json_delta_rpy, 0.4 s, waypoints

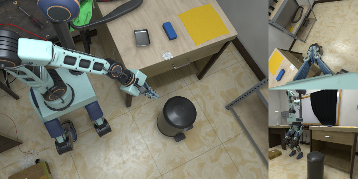R 251 396 1024, 38 54 -75, 62 -75 -23, 0. Camera 508 117 2010, -31 20 -93, 43 90 5

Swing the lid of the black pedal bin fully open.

{"arm": {"position": {"x": 103.1, "y": 79.6, "z": -84.4}, "rotation": {"roll": -3.4, "pitch": -8.2, "yaw": 14.9}}}
